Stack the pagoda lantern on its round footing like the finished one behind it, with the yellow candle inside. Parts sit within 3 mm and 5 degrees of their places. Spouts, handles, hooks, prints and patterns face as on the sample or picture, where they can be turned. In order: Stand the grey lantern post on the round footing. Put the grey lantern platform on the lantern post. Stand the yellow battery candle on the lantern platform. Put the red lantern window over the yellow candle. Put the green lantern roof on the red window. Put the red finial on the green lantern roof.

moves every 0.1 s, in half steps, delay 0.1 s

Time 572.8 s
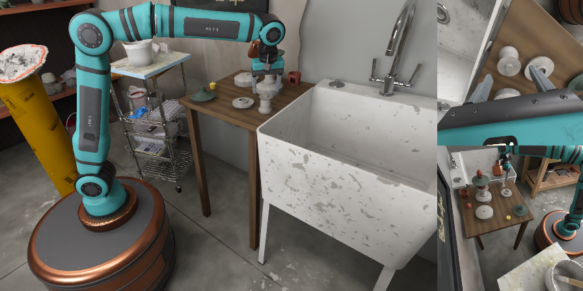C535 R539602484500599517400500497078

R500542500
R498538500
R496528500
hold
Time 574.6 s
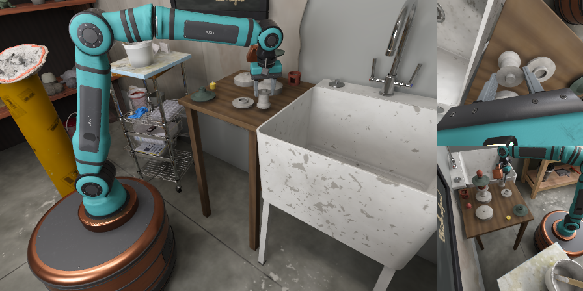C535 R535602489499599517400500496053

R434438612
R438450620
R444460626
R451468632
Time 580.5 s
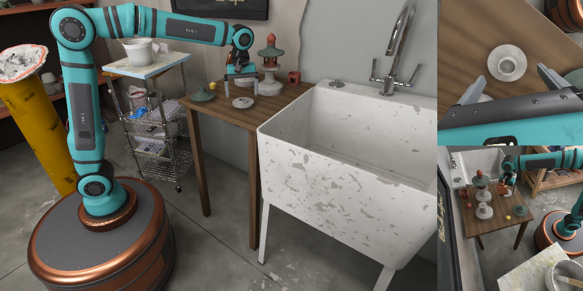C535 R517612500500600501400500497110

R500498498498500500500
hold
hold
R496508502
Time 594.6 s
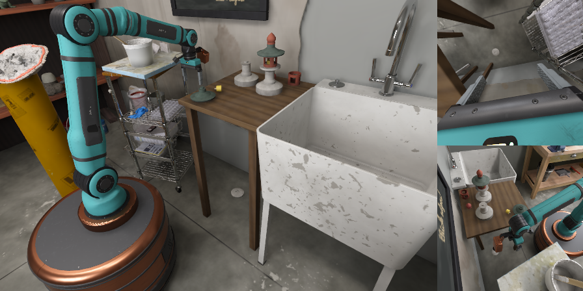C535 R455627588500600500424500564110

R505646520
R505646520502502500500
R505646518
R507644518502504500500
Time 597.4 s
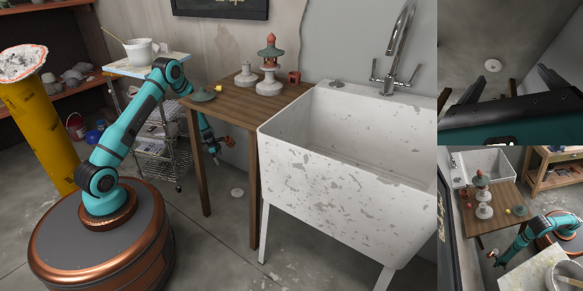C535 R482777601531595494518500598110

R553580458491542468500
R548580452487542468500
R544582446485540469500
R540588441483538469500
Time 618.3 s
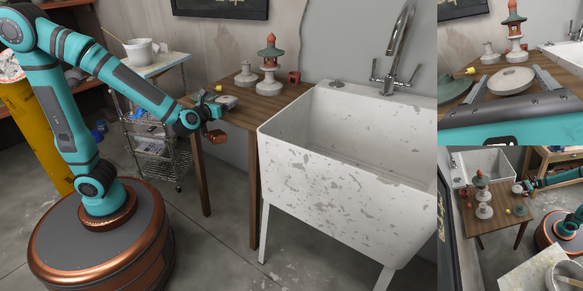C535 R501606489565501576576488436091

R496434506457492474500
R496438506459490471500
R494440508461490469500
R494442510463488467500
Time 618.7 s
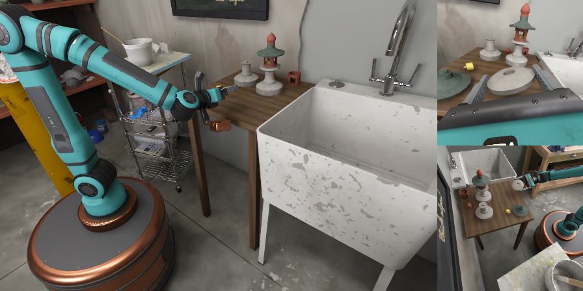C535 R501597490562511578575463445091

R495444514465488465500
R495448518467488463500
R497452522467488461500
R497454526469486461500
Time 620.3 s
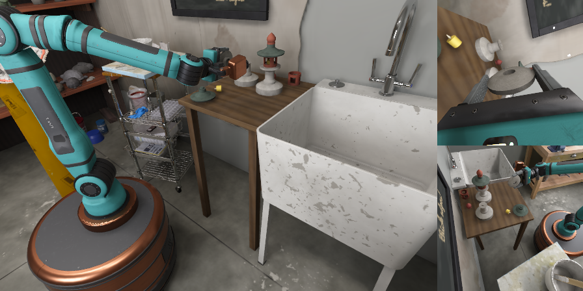C535 R501576510553516583513401511091

R504492544474488457500
R504494544474488455500
R504494544476488455500
R504494546476488455500
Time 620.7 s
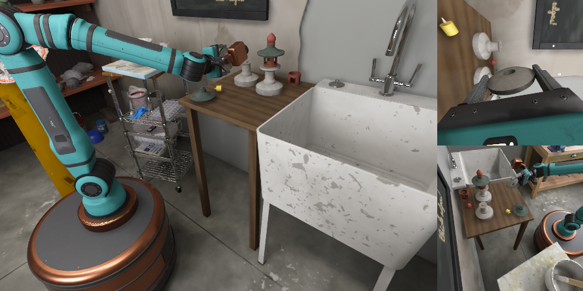C535 R502576517551516585488404525091

R506496546476488455500
R506496546476488455500
R508498546476488455500
R510498546476488455500
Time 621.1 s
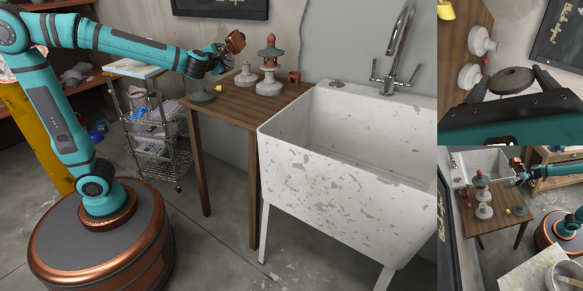C535 R503575525549515586463414536091

R510498546478488455500
R510498548478490455500
R510498548478490455500
R512500550478490455500
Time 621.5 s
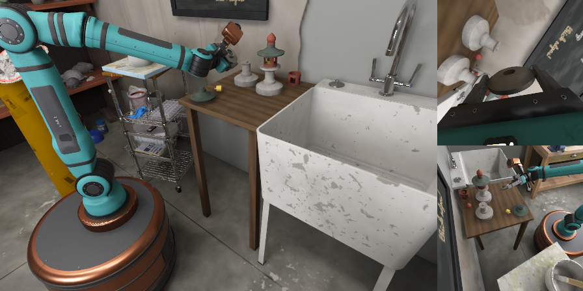C535 R505576532547514587441432543091

R514500550478490455500
R516502551478490455500
R518502553480490453500
R520502555480490453500
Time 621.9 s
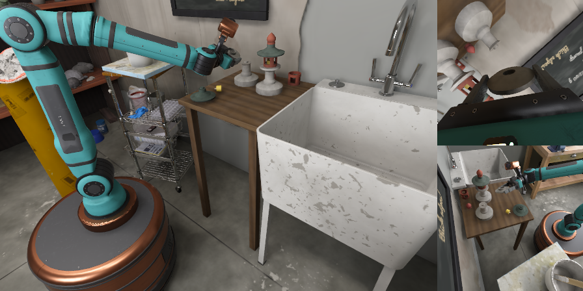C535 R509576542546513588423458547091

R522502557480490453500
R528504559480492453500
R534506565482492455500
R545512572487494460500
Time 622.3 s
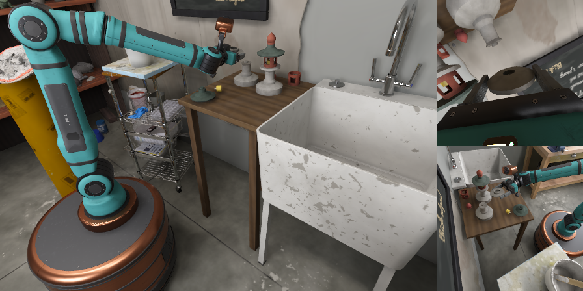C535 R513577551545511589413485546091

R553520580489494468500
R563534584493496478500
R565548580
R554554560
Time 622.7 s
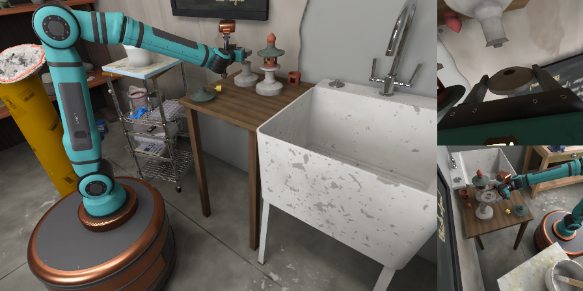C535 R523583564544510589410500544091

R537550537
R517532515
hold
hold
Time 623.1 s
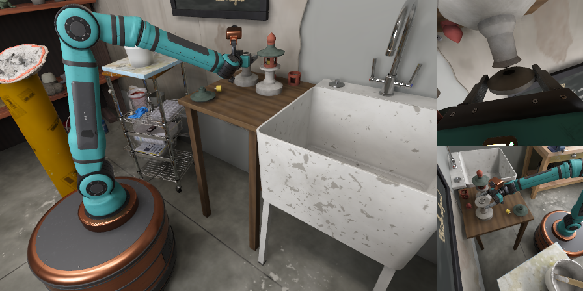C535 R528589569544509589410500544091

R498498500
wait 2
R498500500
R496504498
R496512498
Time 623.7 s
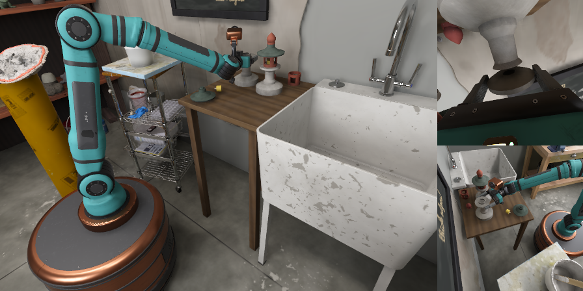C535 R528590569544509589410500544091

R496516498
R498518500
R498516500
R498510500
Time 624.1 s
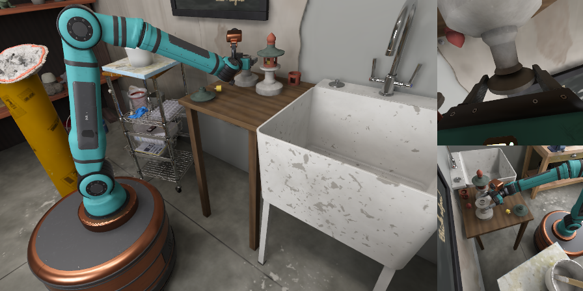C535 R528593569544509589410500544091

R498506500
hold
hold
R498500500500500500519
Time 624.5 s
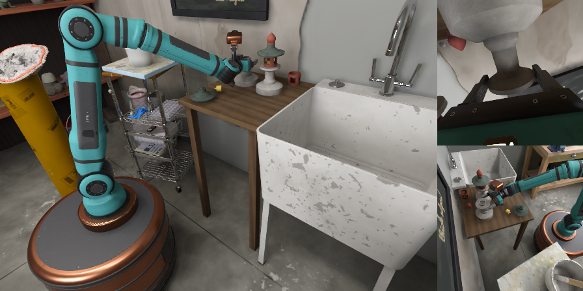C535 R528594569544509589410500544091

hold
hold
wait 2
R494482496
R490466490
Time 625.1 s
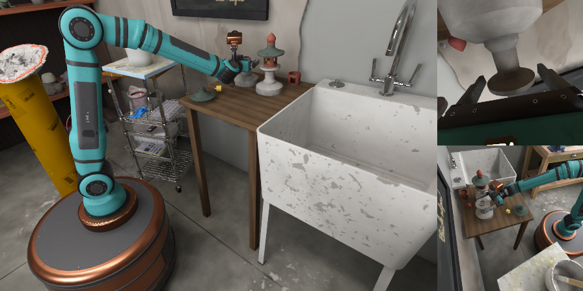C535 R528594569544509589410500544110

R479444481
R469434473498500502500
R465442471492500512500
R465460471485500525500
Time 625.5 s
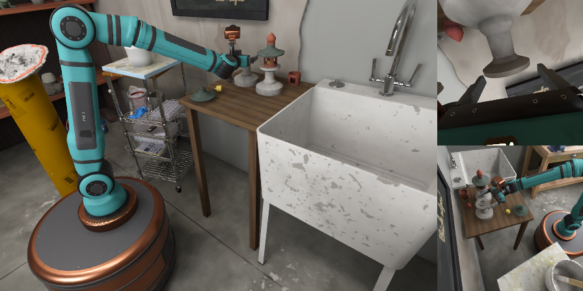C535 R524586565544511589410499544110

R467478473477502535500
R467490473473504541500
R463494471473508541500
R461500471473512541500
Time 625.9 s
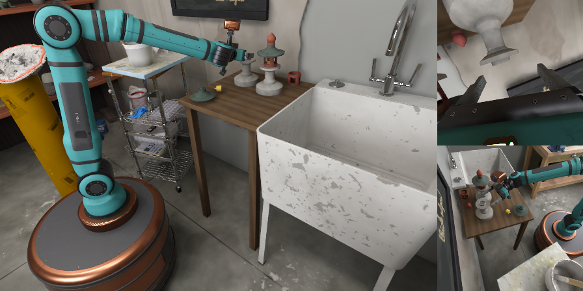C535 R520583562541528587412488545110

R459506469473516539500
R459514471473520539460
R457518472473524539460
R455522472475526537460
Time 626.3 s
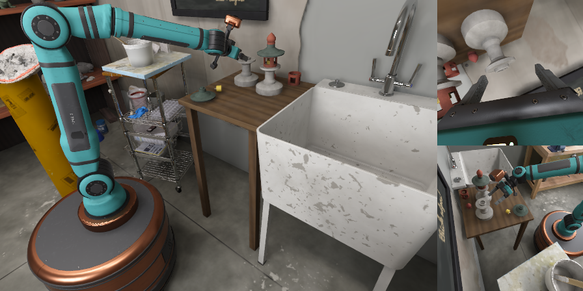C535 R514585557540548578420477555091

R453526472475530535463
R453530472477532533500
R453532474477534533500
R455532474477534531500
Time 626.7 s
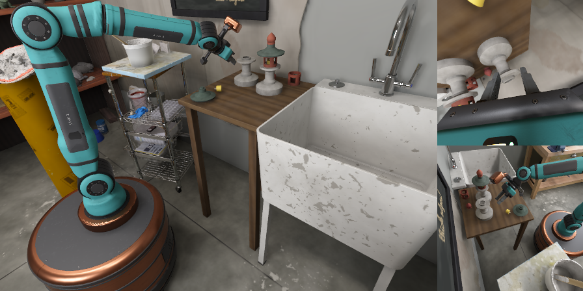C535 R506589553540566564435470570043

R457532476475536529500
R459530477475536525500
R463530477475540521500
R465530479473540517500
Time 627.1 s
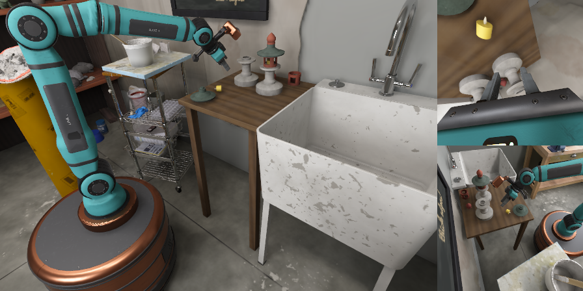C535 R499595549539580545457473586043

R469530479472542511500
R473530481472542507500
R477530483474544503500
R479530483474546499500
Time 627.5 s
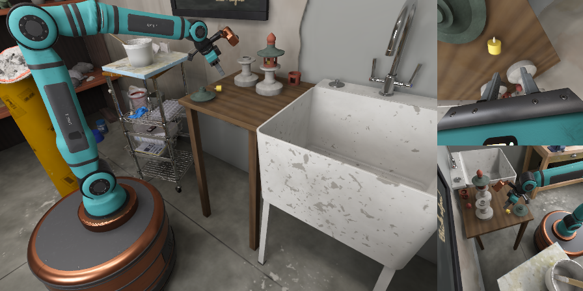C535 R495601546542588523480484597043

R481530485476546495500
R484530487478544491500
R486530489482534491500
R488528492488524492500
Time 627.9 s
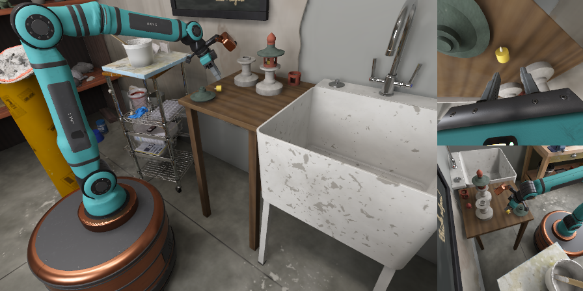C535 R492606544548588501504497600043

R492520496
hold
R496502498
hold
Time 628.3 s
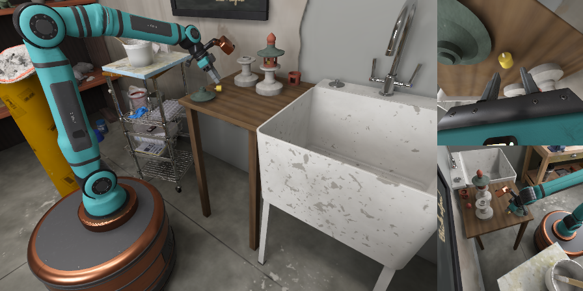C535 R491609543550587496509500600043

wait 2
R498506498
R494516496498500500500
R492530496
R488538496
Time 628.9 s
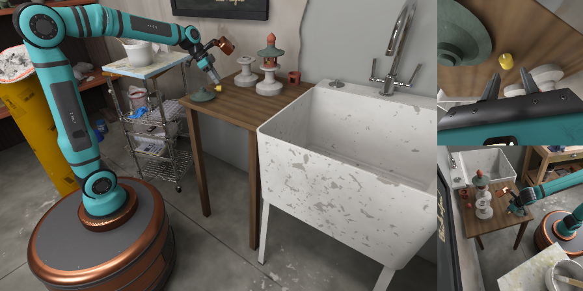C535 R491610543550587496509500600043

R488540498
R488536498
R490528500
R492518500
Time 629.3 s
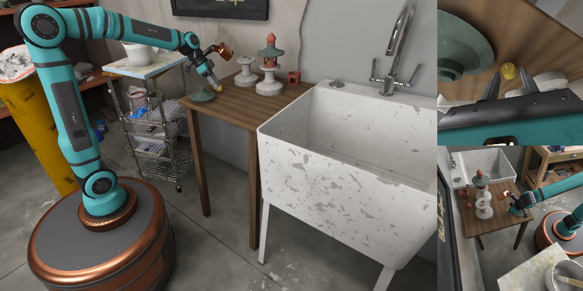C535 R489617543550587495509501600043

R496508500
hold
hold
R498498498500498500477
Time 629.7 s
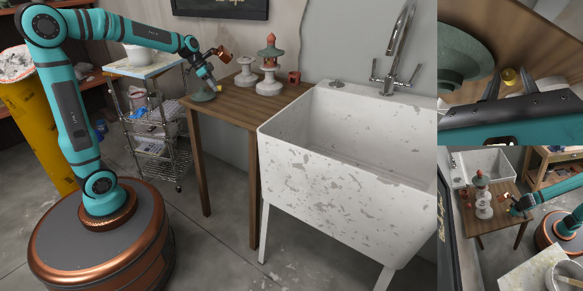C535 R489619543550587495509501600043

hold
hold
hold
hold
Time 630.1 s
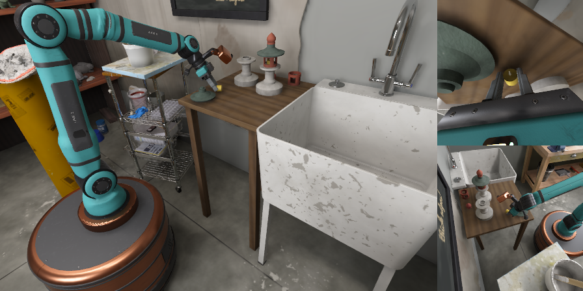C535 R489619543550587495508501600029

hold
hold
R500498498
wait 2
R504482498
R508466498502502500500
R510448500512506502500
R512440502522512503500
R512440506532518507500
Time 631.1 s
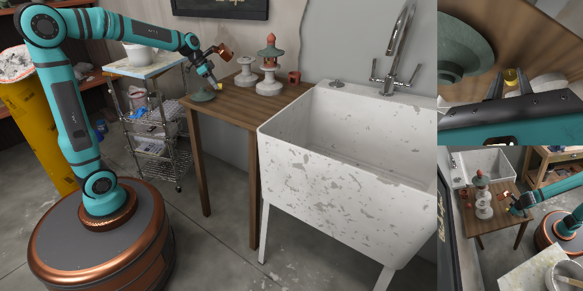C535 R490614543549587497510498600029

R512442506538522509500
R512446508542526508500
R512448508542528508500
R512448510542528508500
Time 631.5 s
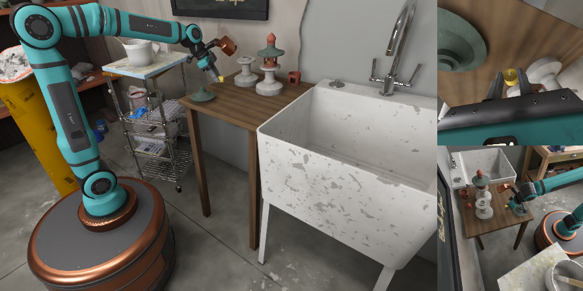C535 R492605544545589509522479595029

R512450510540528511500
R512452510540528511500
R514454509540530511500
R516454509540530513500
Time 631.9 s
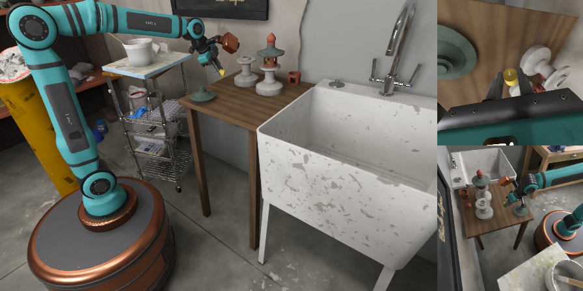C535 R494599545543588521536462585029

R516456507540530513500
R516458507541530515500
R518458507539532515500
R520458509539532515500
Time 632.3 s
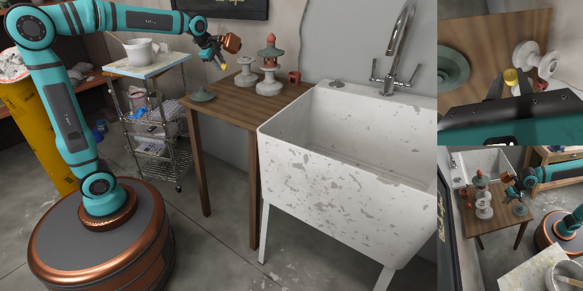C535 R497592547542585533552448567029

R520460509537530517500
R522462509537530517500
R524462507537530519500
R526462509537530519500
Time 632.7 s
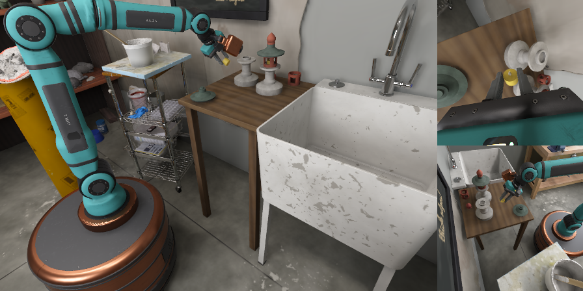C535 R501585548541580544569441542029

R526464507537530521500
R528466509537530521500
R528466509537530523500
R532466511537528523500
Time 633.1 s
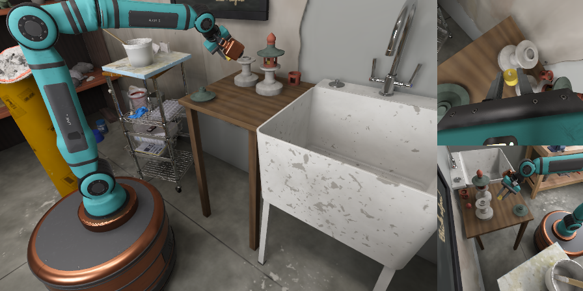C535 R505581550540575552580443521029

R532468511537526523500
R535470515537526525500
R537472517537526525500
R539474519537524527500
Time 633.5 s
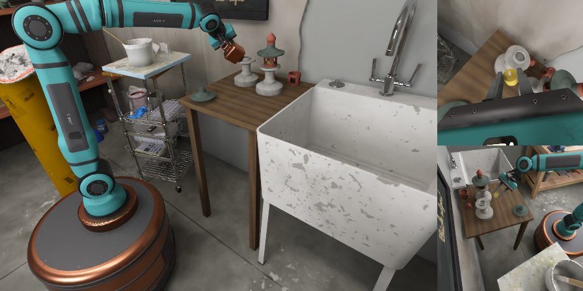C535 R511575552539568562589454494029

R539478523537522527500
R539482527537522527500
R539488533539520529500
R539494537539520529500
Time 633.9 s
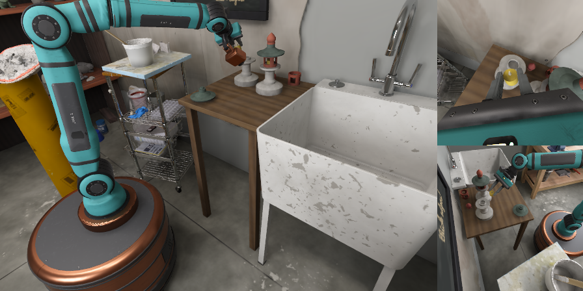C535 R518572556538561570592471475029

R537504541537518529500
R538524545531514525500
R534538545525510517500
R525548537
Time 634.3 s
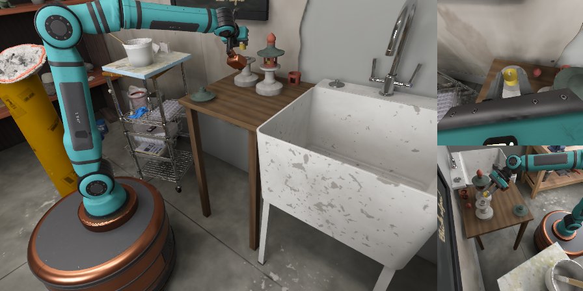C535 R524574562536552577592492462029

R517546525508502504500
R506532512
hold
R498504500
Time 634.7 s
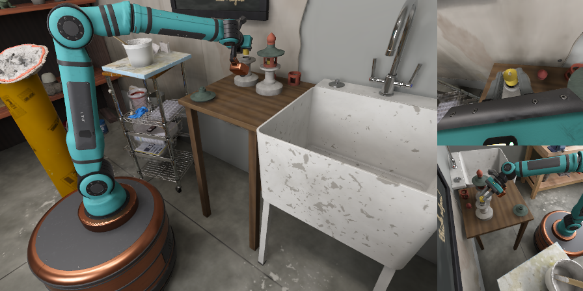C535 R527581567536549579592496461029

hold
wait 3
R496500502
R496504504
R496506504
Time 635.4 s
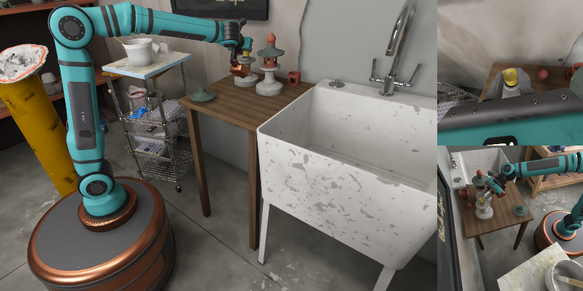C535 R527582567536549579592496461029

R496504504
hold
hold
hold
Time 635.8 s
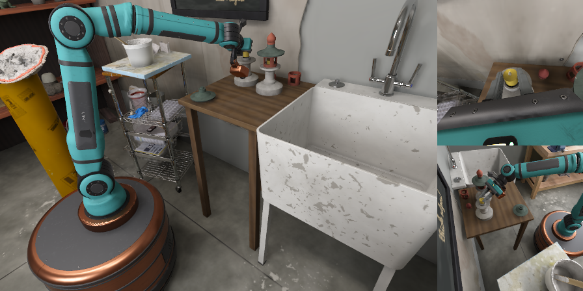C535 R527583567536549579592496461029

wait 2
R498500500
R496504498
R496510498
R496512498
R498514500
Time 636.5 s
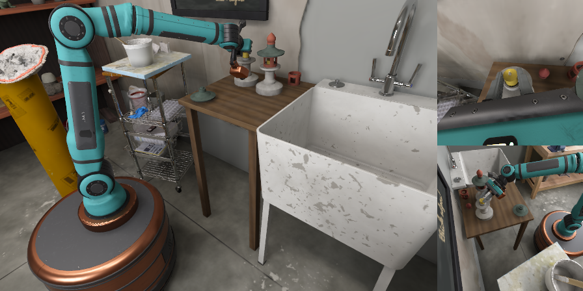C535 R527584567536549579592496461029

R498512500500500502500
R498508500
R498504500
hold
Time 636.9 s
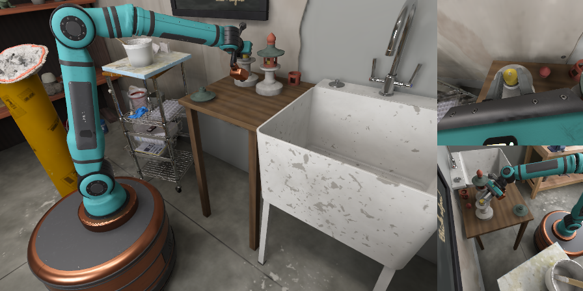C535 R527586567536549579592497461029

hold
R498500500500500500522
hold
R498500500
hold
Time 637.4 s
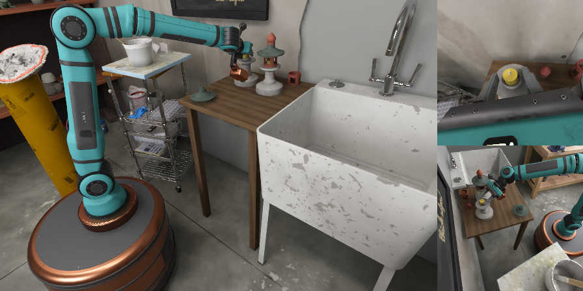C535 R527587567536549579592497461051

R494492494
R489484482
R481470475498500500500
R473458473496500502500
R469446485486500504533
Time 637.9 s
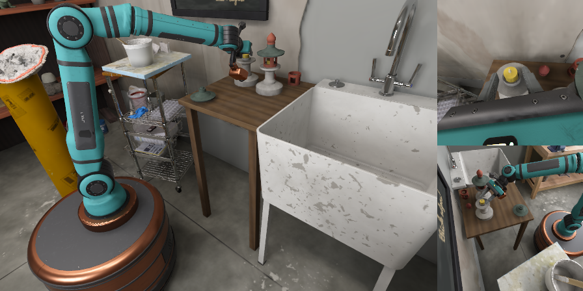C535 R525583564535550579592497461051

R472438503474500511500
R486438512465500515500
R508440512457502520500
R528450501455500520500
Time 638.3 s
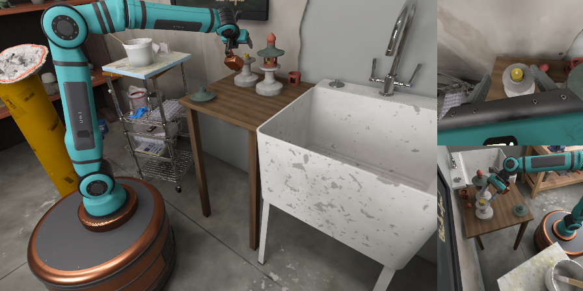C535 R522574565531564570592497461084

R540460493455494518500
R542470487459486515500
R540478487460478513500
R538484487462472511500
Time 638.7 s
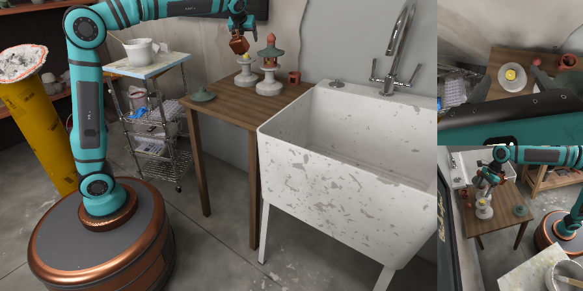C535 R529569564521582554594498467084

R535488485464468511500
R533490485464466509500
R533490485466466507500
R534490487466464505500
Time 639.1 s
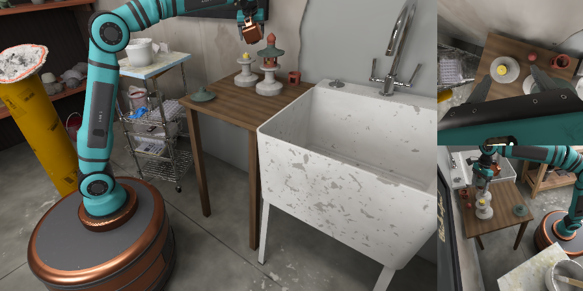C535 R535567561508592538599498485084

R534492487466464503500
R534494487466462501500
R534494487466462499500
R536494487466462497500
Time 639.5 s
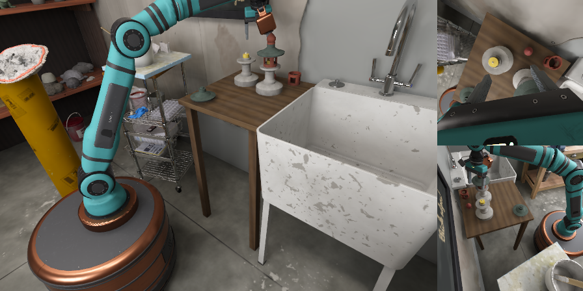C535 R541567559500598521600498506084

R536494487466462495500
R538496487466462493500
R538496487468462493500
R540496487468462491500
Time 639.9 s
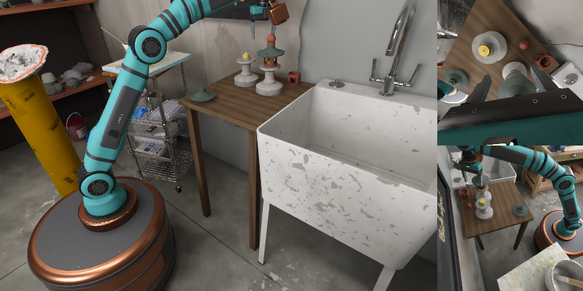C535 R547566557501600503596499527084

R540498487470462489500
R542498489470462487500
R542498489469462485500
R546498488471462485500
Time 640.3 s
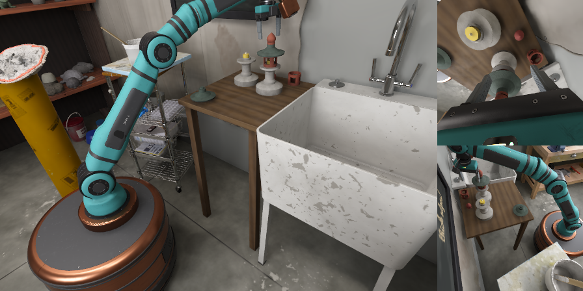C535 R554566555508599487588499547084

R548502490471464483500
R552504490473464481500
R554506490473464479500
R560512492473468477500
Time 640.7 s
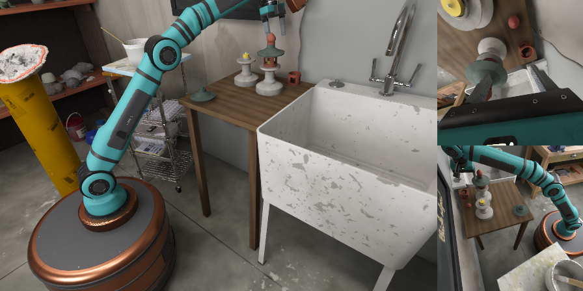C535 R563567553521595475577500564084

R568518490473474475500
R578538491477484477500
R588562493
R584592493
